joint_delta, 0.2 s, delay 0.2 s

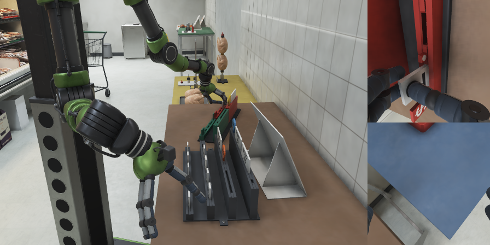R joints 47 1 104 49 -88 63, 493 -501 214, 51 -27 -81, -46 -89 0, 126, tips 0 -75 146, 12 74 147, -12 74 147. L joints 65 23 53 -11 -65 -64, 361 723 41, 58 15 -80, -81 17 -55, 6, tips 0 -12 133, 12 -36 149, -12 -35 150. Torso joints 838. Base. Camera 666 -1011 622, -27 89 -37, 96 28 -2

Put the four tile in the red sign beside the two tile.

L500500500500500500506t500501500i500495498m500495498 B500500500
